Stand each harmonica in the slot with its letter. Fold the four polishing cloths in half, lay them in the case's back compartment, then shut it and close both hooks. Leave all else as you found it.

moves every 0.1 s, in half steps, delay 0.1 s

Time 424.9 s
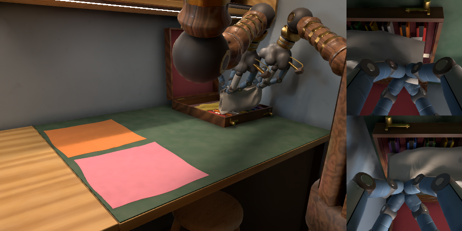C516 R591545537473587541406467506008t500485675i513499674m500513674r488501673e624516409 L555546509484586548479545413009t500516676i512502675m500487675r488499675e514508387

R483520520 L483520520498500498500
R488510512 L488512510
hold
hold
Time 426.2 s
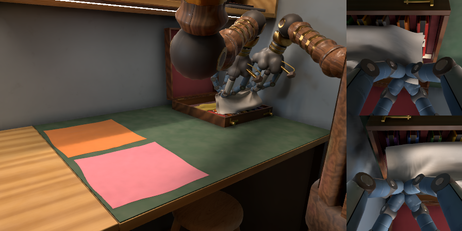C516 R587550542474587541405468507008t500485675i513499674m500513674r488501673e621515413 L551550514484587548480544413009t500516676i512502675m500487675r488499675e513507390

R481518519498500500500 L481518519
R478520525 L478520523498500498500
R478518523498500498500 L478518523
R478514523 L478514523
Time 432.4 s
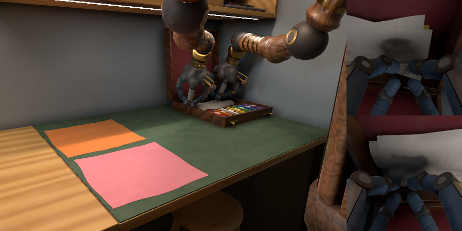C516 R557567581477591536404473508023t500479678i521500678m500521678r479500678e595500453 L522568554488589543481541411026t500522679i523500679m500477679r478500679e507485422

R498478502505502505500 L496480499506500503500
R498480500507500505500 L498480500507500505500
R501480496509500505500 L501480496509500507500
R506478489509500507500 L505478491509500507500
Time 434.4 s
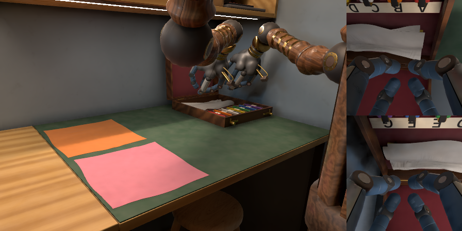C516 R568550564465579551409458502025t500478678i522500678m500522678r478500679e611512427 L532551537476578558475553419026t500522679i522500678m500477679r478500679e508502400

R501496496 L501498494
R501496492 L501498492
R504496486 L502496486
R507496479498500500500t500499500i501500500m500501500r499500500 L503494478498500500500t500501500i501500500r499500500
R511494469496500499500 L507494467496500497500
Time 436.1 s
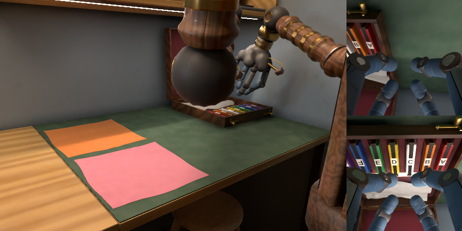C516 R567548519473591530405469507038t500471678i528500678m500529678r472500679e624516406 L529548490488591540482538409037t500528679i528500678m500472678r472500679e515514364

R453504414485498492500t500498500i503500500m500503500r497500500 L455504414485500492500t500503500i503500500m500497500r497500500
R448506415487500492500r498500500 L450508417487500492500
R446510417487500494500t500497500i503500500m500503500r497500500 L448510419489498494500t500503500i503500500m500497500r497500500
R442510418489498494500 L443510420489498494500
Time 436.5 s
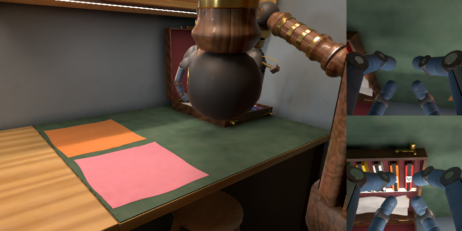C516 R558549500479596520403476510043t500469678i531500678m500531678r469500679e626516402 L520549471494595531484530406043t500532679i531500678m500469678r469500679e520516350

R439510420489498494500t500497500i503500500m500503500r497500500 L443512422489500494500t500503500i503500500m500497500r497500500
R439512422489500494500 L443512424489500494500
R441512424488500496500t500497500i503500500m500503500r497500500 L443512424488500496500t500502500i503500500m500497500r497500500
R441512424490498497500 L441512424488500496500
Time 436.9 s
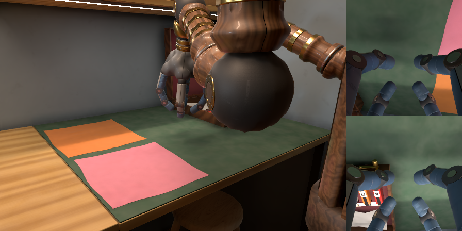C516 R545552482483598513402482511049t500466678i534500678m500534678r466500679e625516401 L508552453499597524486524404049t500535679i534500678m500466678r466500679e526515339

R439512422491498495500t500497500i503500500m500503500r497500500 L441514424491498495500t500503500i503500500m500497500r497500500e526494476
R439512422489500494500 L443514424491498495500t500502500
R441512424488500496500t500497500i503500500m500503500r497500500 L443514426491500495500t500503500i503500500m500497500r497500500
R443514426490500497500 L444514431491500495500
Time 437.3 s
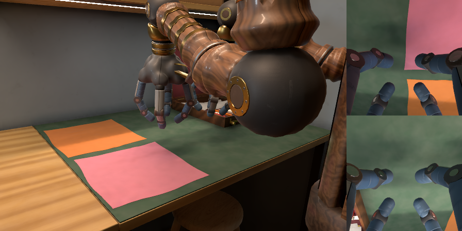C516 R531555464487599505402487512055t500462678i537500678m500537678r463500679e621516403 L495555436503598517487518402055t500537679i537500678m500463678r463500679e532514332

R444516429491500495500r498500500 L446514433488500496500t500502500i502500500
R446514433490500497500 L451516440490500497500
R449516439492500499500 L454518446492502497500
R452518446492502499500 L459518451492502497500
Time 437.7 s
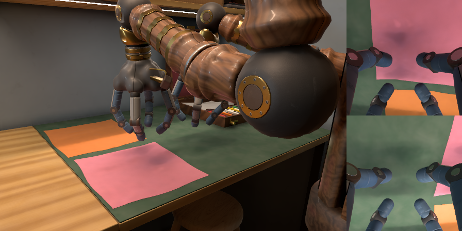C516 R518558448491600499401491513059t500460678i539500678m500539678r461500679e615516406 L483558421507599511487512402059t500540679i539500678m500461678r461500679e534513330

R453520448492502497500 L462518458492502499500
R457520453494502497500 L463520462492502499500
R458520455494502499500 L465520464494502499500
R460518457494502499500 L466518469494504499500
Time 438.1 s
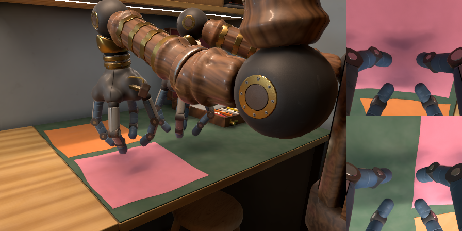C516 R508563437494600494401495515059t500460678i539500678m500539678r460500679e608515408 L474563411510599506486507401059t500540679i539500678m500461678r461500679e533514330

R466518460494502499500 L470518471494504497500
R471514467496502499500 L476514474
R476512474496502499500 L481512479496500499500
R483508479 L486508484
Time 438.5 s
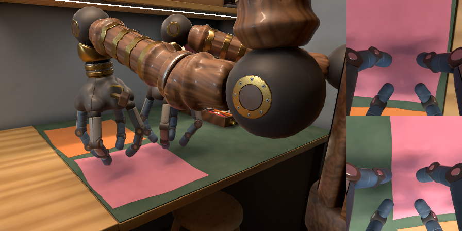C516 R499568428496599490402497517059t500460678i539500678m500539678r460500679e602514410 L467567405512599502483504401059t500540679i539500678m500461678r461500679e531514331

R490506486498500502500 L492504489498502502500
R495502491 L495502493
R499500496 L499500496498500500500
R500500498
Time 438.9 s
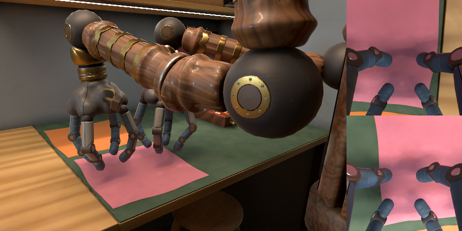C516 R496569425496599489402498518059t500460678i539500678m500539678r460500679e600513410 L464569402512599500483503402059t500540679i539500678m500461678r461500679e531514332

hold
hold
R502498498500502500500
hold
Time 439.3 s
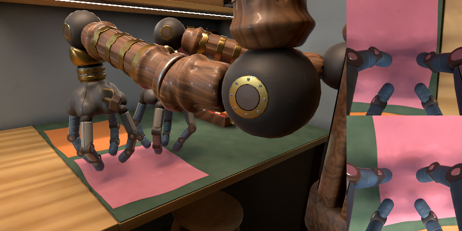C516 R496569425495599489402497518059t500460678i539500678m500539678r460500679e600513410 L464569402513599500483502401059t500540679i539500678m500461678r461500679e530514332

L504500503
L506500503
hold
hold
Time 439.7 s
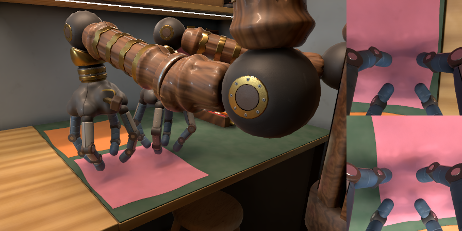C516 R496569425496599489402498519059t500460678i539500678m500539678r460500679e600513410 L464569403513599500483502402059t500540679i539500678m500461678r461500679e530514332

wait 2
R502500500 L502500498
R502502500 L500502498
R500506498 L500506498
R498508498 L500508498500502500500
R498510498 L501510496
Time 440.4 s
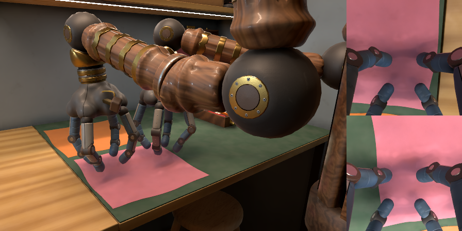C516 R495570425496599489402498519059t500460678i539500678m500539678r460500679e600513411 L464570402513599500483502401059t500540679i539500678m500461678r461500679e530514332

R498510498500502500500 L501510496
R498510498 L503510496
R500508500 L502508498502502500500
R500506500 L500506498
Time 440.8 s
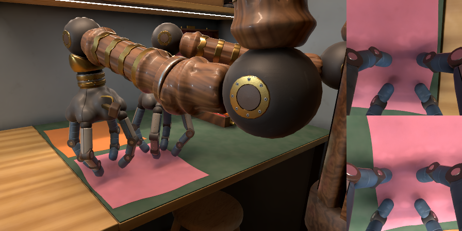C516 R494573424496599489402498519059t500460678i539500678m500539678r460500679e599513411 L463572402513599499482502402059t500540679i539500678m500461678r461500679e530514332

hold
R502502498 L502500498
hold
hold
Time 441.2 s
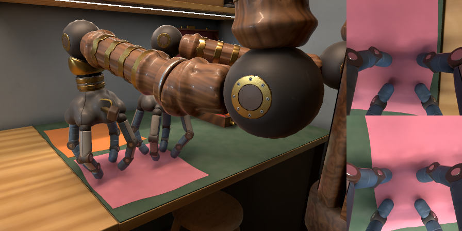C516 R494574424496599489402498519059t500460678i539500678m500539678r460500679e599513411 L463573402513599500481503402059t500540679i539500678m500461678r461500679e531514331

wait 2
R502498500
R504498501
hold
R504500501
hold
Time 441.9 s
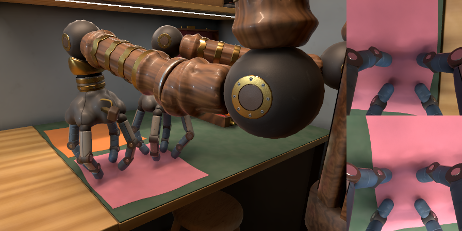C516 R495574424496599489402498519059t500460678i539500678m500539678r460500679e599513411 L463574402513599500481503402059t500540679i539500678m500461678r461500679e531514331

hold
L502500500
R502500498 L502502500
R502502498 L502502498
L504502499
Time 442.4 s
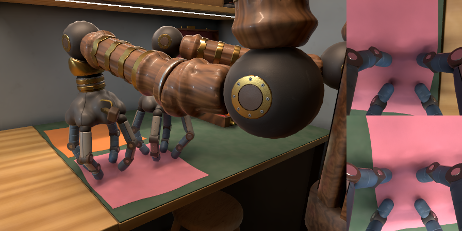C516 R495574425496599489402498519059t500460678i539500678m500539678r460500679e599513411 L463574402513599500481503402059t500540679i539500678m500461678r461500679e531514331

L504504499
hold
R503502496m500501501 L505504497
R505502495 L507504495r499500501
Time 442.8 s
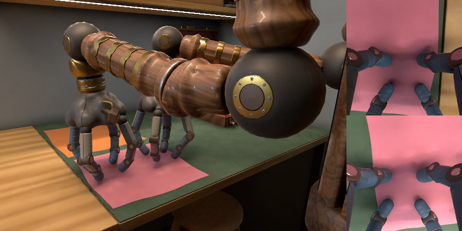C516 R495574425496599489402498519059t500460678i539500678m500539678r460500679e599513411 L463575402513599500481503402059t500540679i539500678m500461678r461500678e531514331

R507500493 L507502493
R507502491 L510502489
R508502489500502502500 L512502488r499502501
R510502485r501498501 L512504486r500503501
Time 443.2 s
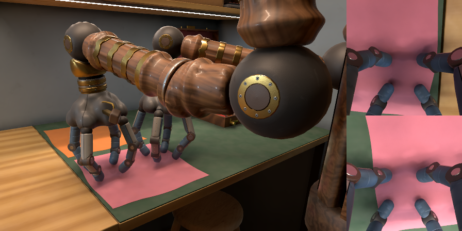C516 R495574423495599489402497520060t500460678i539500678m500540679r459501679e600513410 L464574400512599501481503402059t500540679i539500678m500461678r460498679e532514330

R512502486500500500500 L512502486500500500500
R512502488 L512502486r501504501
R510502485500500500500r502496500 L510504485r501505500
R510502485500500502500 L510504485500498500500
